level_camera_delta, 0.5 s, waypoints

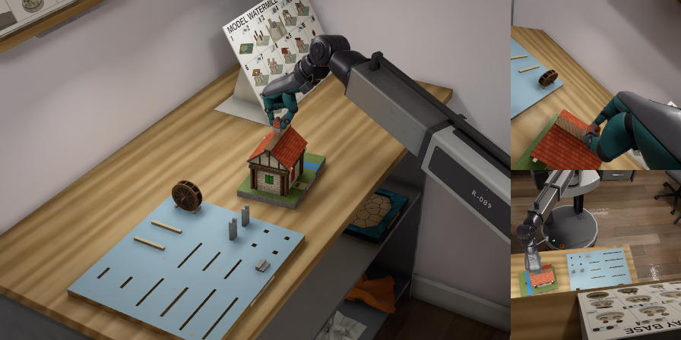R 39 919 1563, -2 100 1, -89 -2 45, 0, tips 15 35 122, 16 61 122, 7 33 70, -8 28 65, -16 31 56. Base. Camera 1954, -1 56 83, 100 2 0

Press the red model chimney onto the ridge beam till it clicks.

R499506499500500500501t504528486i505472489m500500500r500500498l501500501 B500500500
